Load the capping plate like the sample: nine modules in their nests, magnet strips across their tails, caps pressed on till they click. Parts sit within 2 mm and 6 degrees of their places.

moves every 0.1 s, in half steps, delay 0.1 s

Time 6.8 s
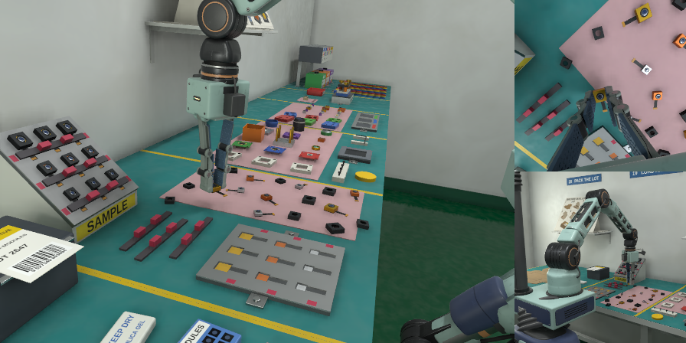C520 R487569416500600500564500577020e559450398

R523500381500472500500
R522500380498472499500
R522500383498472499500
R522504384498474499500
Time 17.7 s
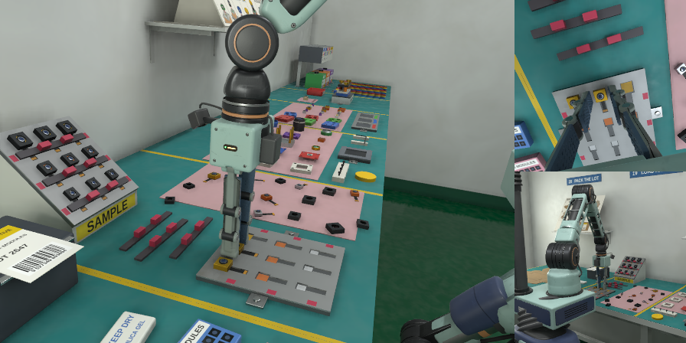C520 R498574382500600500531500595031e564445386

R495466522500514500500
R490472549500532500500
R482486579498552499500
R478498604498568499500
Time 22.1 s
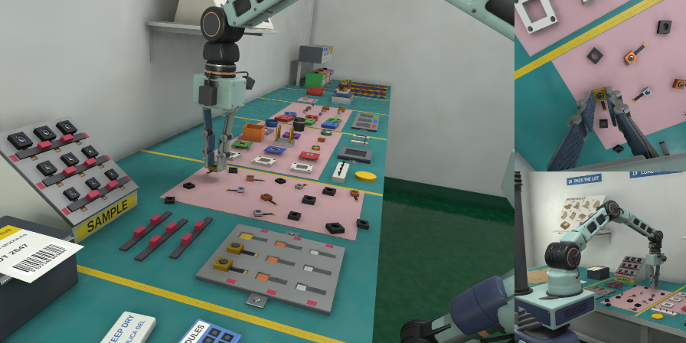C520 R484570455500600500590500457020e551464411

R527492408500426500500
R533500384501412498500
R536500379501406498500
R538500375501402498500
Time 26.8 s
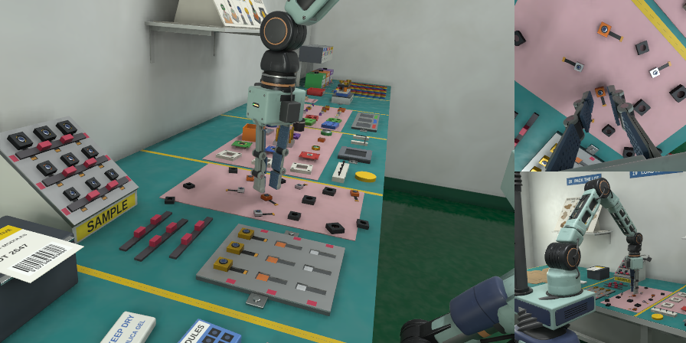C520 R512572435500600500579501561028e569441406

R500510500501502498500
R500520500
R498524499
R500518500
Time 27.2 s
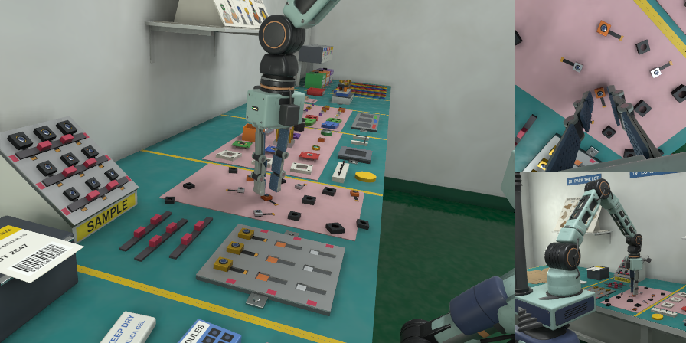C520 R512575435500600500579500561028e567443406

R500510500
hold
hold
hold
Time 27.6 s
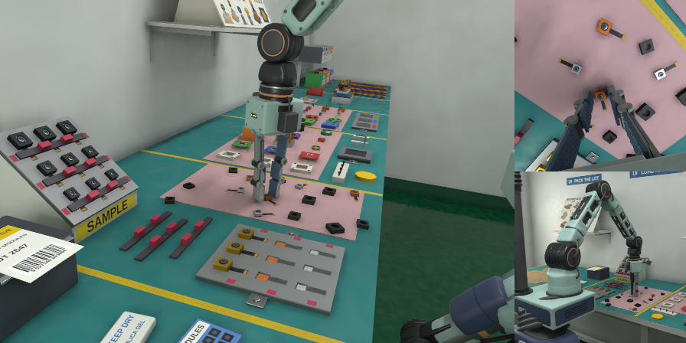C520 R512577435500600500579500561028e566444407

R500500500500500500484
hold
hold
hold
hold
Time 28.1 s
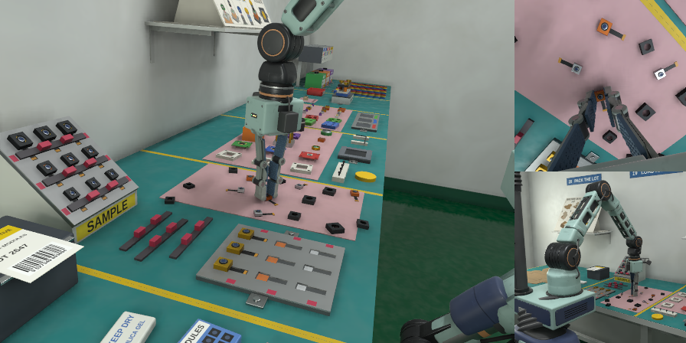C520 R512577435500600500579500561016e566444407

R500500500500500500494
hold
hold
R500486500
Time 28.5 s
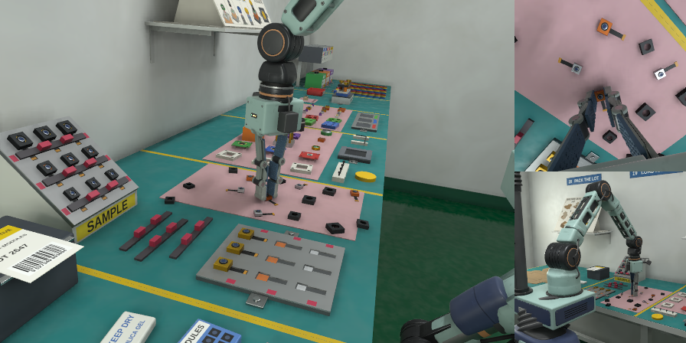C520 R512577435500600500579500561016e566444407

R499470497
R500462484500496500500
R499466463500490500500
R499482431500482500500
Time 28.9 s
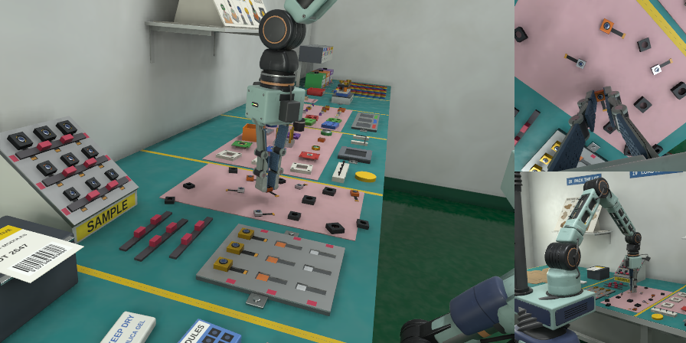C520 R512570431500600500577500563016e570440404

R497494401500476500500
R495500379500470500500
R492500371500468500500
R496500368500466500500
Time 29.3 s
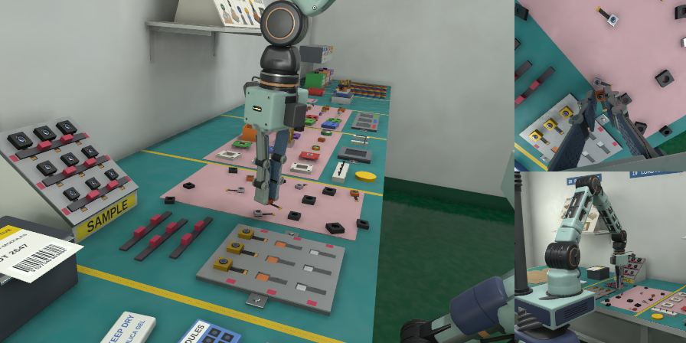C520 R510569407500600500562500578016e572437394

R496500368498466499500
R494500367498468499500
R494504372497468501500
R496512393499474502500
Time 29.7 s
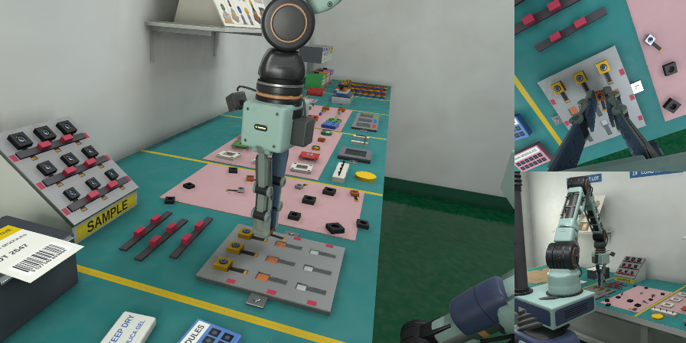C520 R509570378500600500541500591016e572438383

R498516419499480502500
R497516451498488499500
R498512478500494500500
hold
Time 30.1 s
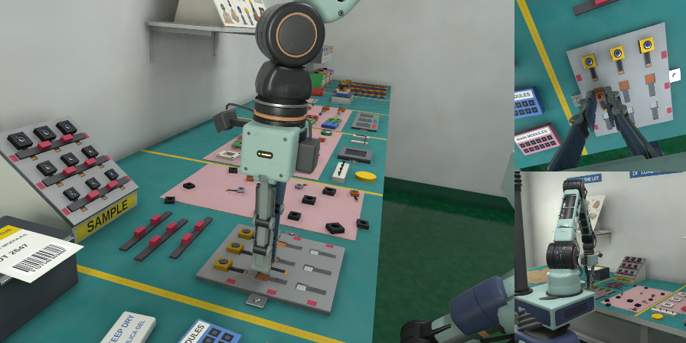C520 R509573366500600500531500595016e570440378

R500502500
hold
hold
R499508502
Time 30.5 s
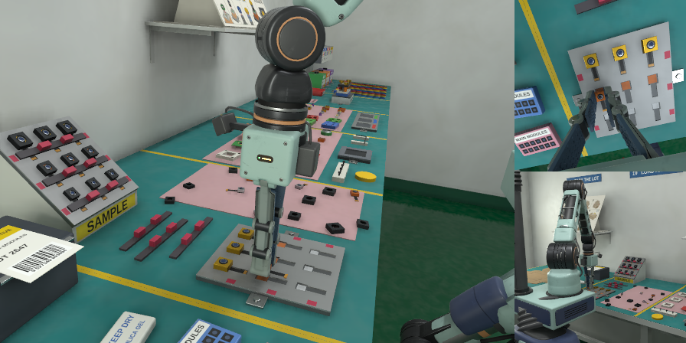C520 R509573366500600500531500595016e570440378

R499514502
R499516502
R500510500
R500508500
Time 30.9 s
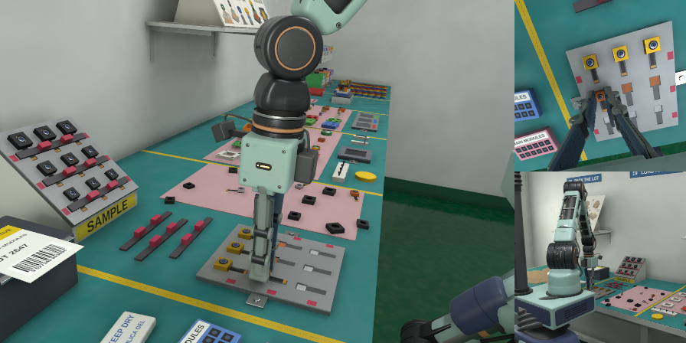C520 R508576367500600500531500595016e568442378

R500508500
R500506500500502500500
R500502500
R500502500500500500500
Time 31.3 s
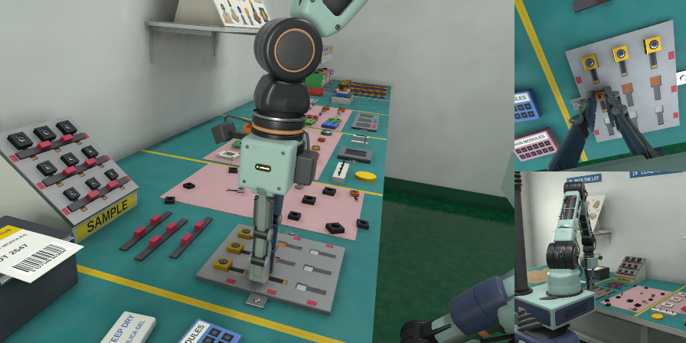C520 R508576367500600500532500595016e568442378

hold
hold
R500502500500500500511
hold
hold
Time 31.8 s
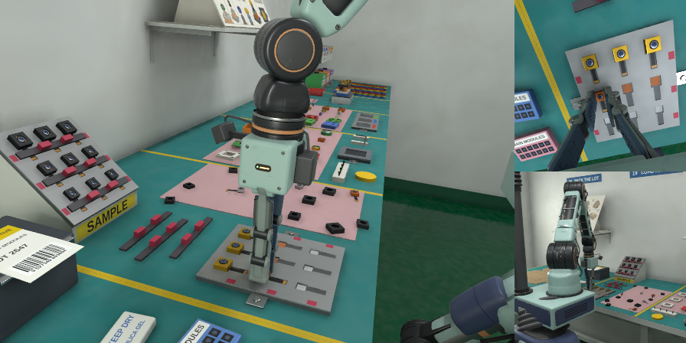C520 R508576366500600500532500595024e568442378

hold
R500494500
R500478500
R500466509
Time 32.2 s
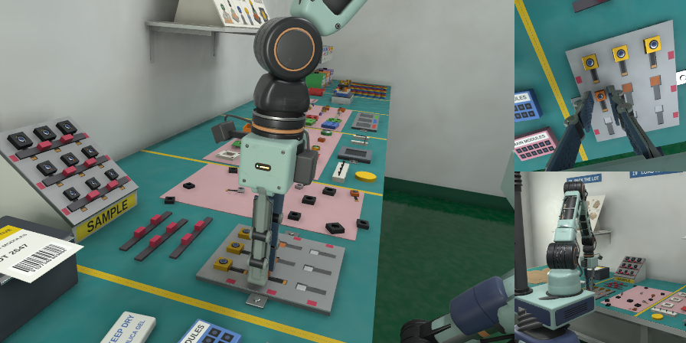C520 R508574366500600500532500595027e569441378

R498464524500498500500
R498472551500496500500
R496488580500492500500
R492498607500490500500
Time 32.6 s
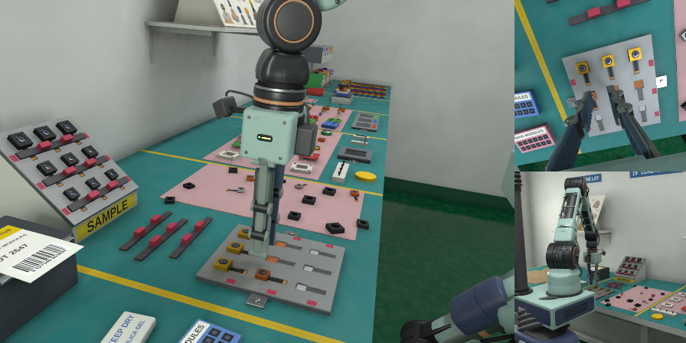C520 R508568377499600500528500596027e572438384

R491500622501490498500
R491500622501490498500
R492500625502488501500
R491500629502488501500
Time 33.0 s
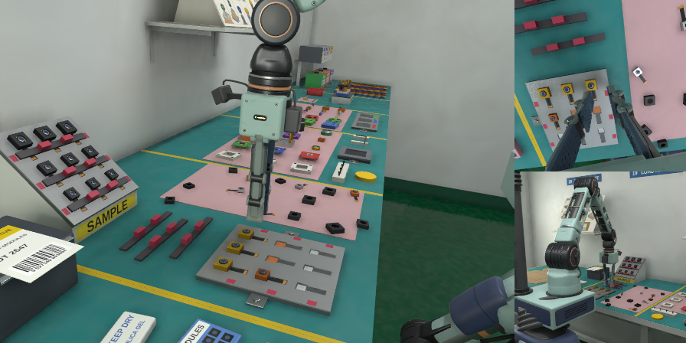C520 R506569404500600500520500598027e570438397

R491500629500490500500
R493502626500490500500
R491500629502488501500
R492500625502488501500
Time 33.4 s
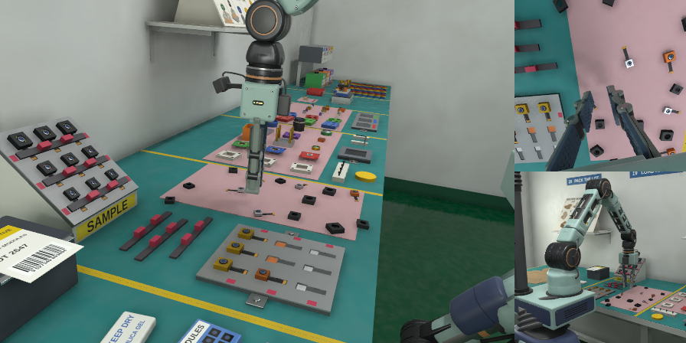C520 R505568432500600499512501599027e569442412

R493502623502490501500
R494508613502490501500
R494514592502492501500
R495516561502496501500
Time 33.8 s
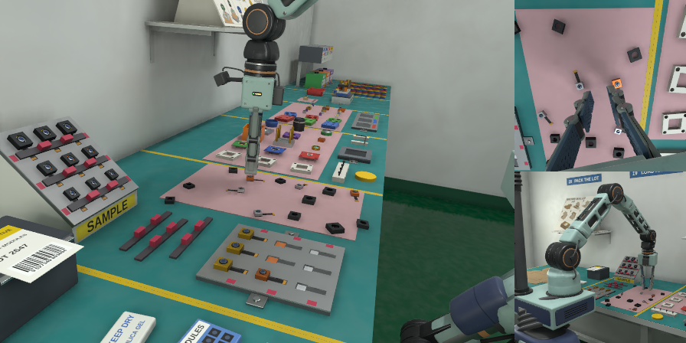C520 R503570455500600499504501600027e567449424

R498514533502498501500
R499508511
hold
hold
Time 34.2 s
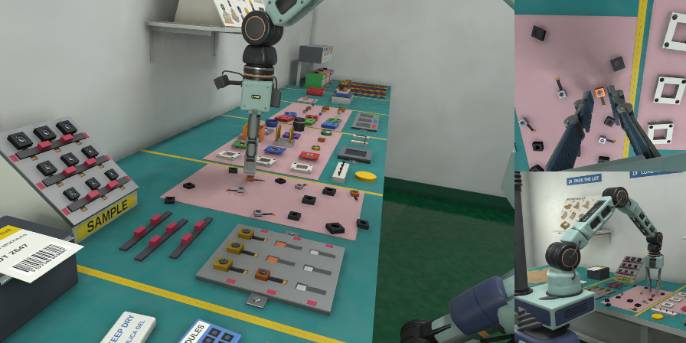C520 R503572460499600500503500600027e567451427

hold
R502512501
R503522499501500498500
R501524498
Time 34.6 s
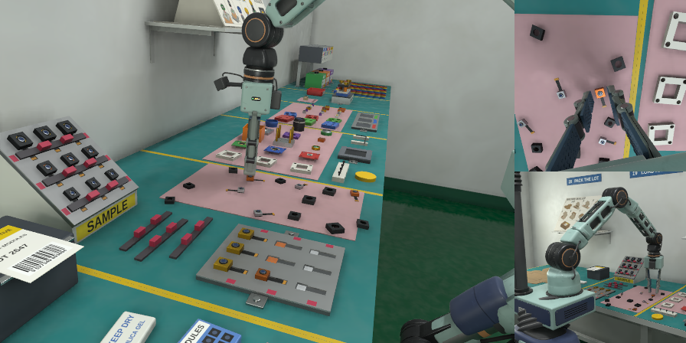C520 R503575460500600500504500600027e566452427

R498518499
R500510500
hold
R500500500
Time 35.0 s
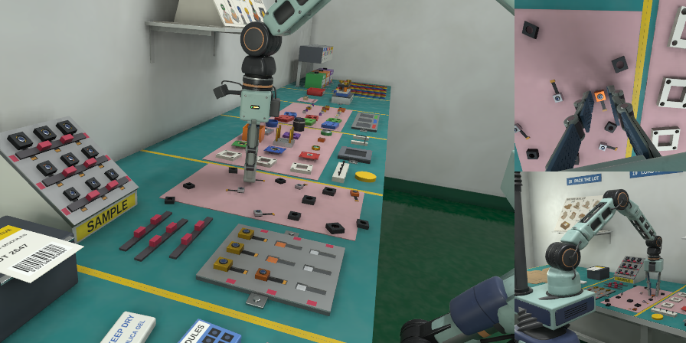C520 R503577460500600500504500600027e565453427

hold
R500500500500500500485
hold
hold
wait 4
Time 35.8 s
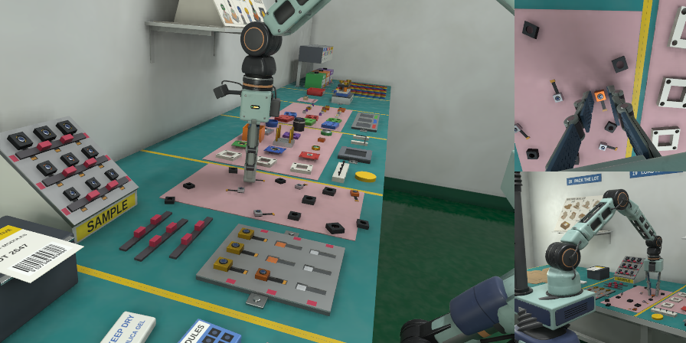C520 R503577460500600500504500600021e565453427

hold
hold
hold
R500486500500500500494
R501470498
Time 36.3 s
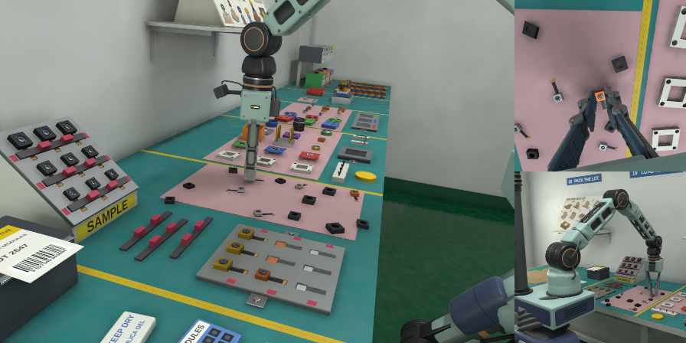C520 R503576460500600500504500600016e565453427

R501462485500502500500
R503464465500504500500
R508478431500506500500
R512494402498508499500
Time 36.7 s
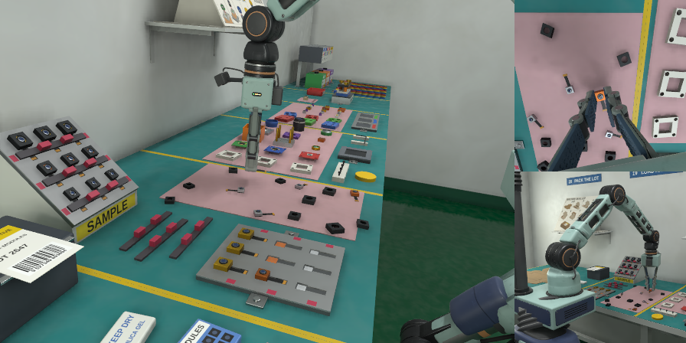C520 R504569452500600500506500600016e568446421

R513500380498512499500
R514500369498514499500
R516500370500512500500
R516500370498512499500
